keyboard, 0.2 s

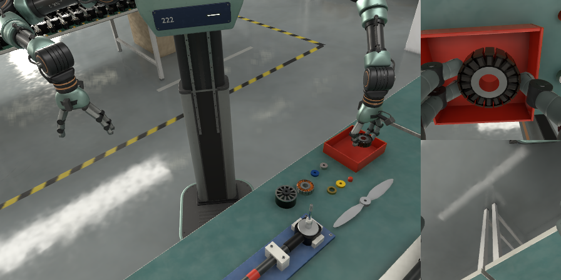R -431 573 782, 0 100 0, 100 0 4, 126, tips 0 -75 146, 12 74 147, -12 74 147. L 452 771 880, 0 100 0, -88 0 -48, 50, tips 0 33 145, 12 -34 147, -12 -33 147. Base. Camera 868, -6 64 77, 100 10 0

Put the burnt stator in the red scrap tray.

L> d2 f6 w3 q3 x15
